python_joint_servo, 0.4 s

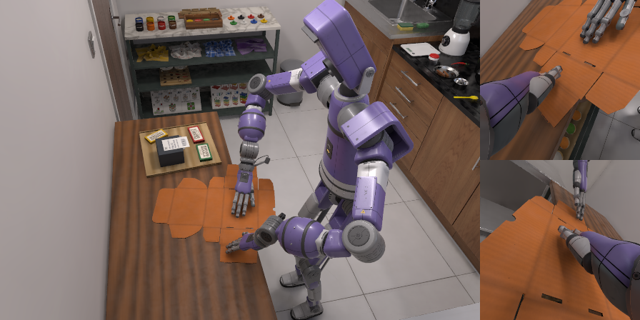R joints 63 47 -101 105 41 -20 14, 340 -59 822, 5 8 -100, 41 91 10, 29, tips 56 104 74, 27 143 97, 3 152 103, -17 144 97. L joints 60 62 -84 106 62 -44 14, 364 220 857, -25 7 -97, -78 58 24, 29, tips 56 -104 74, 26 -141 101, 5 -154 101, -17 -145 97. Torso joints 528. Base. Camera 619 964 2030, -18 -72 -67, -98 22 2
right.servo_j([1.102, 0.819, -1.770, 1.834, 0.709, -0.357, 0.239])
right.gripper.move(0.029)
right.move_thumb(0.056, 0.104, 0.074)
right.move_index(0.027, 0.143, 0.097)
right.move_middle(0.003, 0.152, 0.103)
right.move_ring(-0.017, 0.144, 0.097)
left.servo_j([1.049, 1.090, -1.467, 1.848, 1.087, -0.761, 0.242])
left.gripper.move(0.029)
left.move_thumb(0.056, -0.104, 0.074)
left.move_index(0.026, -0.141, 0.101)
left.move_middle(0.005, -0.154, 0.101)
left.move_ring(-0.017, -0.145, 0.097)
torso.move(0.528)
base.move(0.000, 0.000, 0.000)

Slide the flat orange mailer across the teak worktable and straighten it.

right.servo_j([0.874, 0.825, -1.525, 2.012, 0.387, -0.669, 0.577])
right.gripper.move(0.024)
right.move_middle(0.009, 0.144, 0.112)
right.move_ring(-0.017, 0.145, 0.098)
left.servo_j([1.101, 1.083, -1.476, 1.778, 1.264, -0.791, -0.058])
left.gripper.move(0.026)
left.move_thumb(0.056, -0.103, 0.074)
left.move_index(0.026, -0.144, 0.097)
left.move_middle(0.004, -0.148, 0.108)
